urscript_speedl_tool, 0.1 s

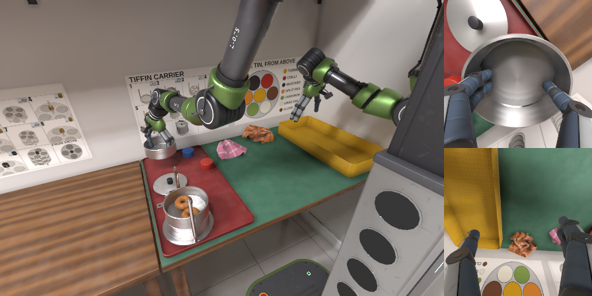R 354 336 858, -7 98 16, -84 3 -55, 126, tips 0 -75 146, 12 74 147, -12 74 147. L -295 450 807, -1 100 0, -91 -1 41, 82, tips 0 50 146, 12 -49 147, -12 -50 147. Base. Camera 570, -2 50 87, 100 4 0

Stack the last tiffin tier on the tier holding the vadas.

speedl(in_tool([0.000, 0.000, 0.000, 0.00, 0.00, 0.00]), a=5) # right
rq_move(0) # right
set_thumb([0.000, 0.000, 0.000]) # right
set_index([0.000, 0.000, 0.000]) # right
set_middle([0.000, 0.000, 0.000]) # right
speedl(in_tool([0.106, -0.103, -0.125, -0.03, 0.01, -0.63]), a=5) # left
rq_move(0) # left
set_thumb([0.000, 0.000, 0.000]) # left
set_index([0.000, 0.000, 0.000]) # left
set_middle([0.000, -0.011, -0.010]) # left
set_base([0.000, 0.000, 0.00])
